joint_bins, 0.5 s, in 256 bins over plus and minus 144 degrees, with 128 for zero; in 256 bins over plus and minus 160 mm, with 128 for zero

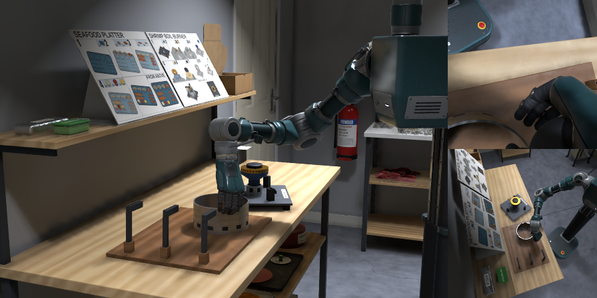R joints 34 37 -42 97 58 -95 -69, 478 -180 924, 15 -43 -89, -27 85 -45, 30, tips 15 24 124, 21 69 125, 4 69 125, -12 70 122, -27 72 109. Torso joints 833. Base. Camera 590 1384 1390, -6 -98 -19, -100 6 0

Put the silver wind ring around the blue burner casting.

127 127 127 125 126 131 126 80 128 128 128 128 128 128 128 128 128 128 128 128 128 128 128 128 128 128 128
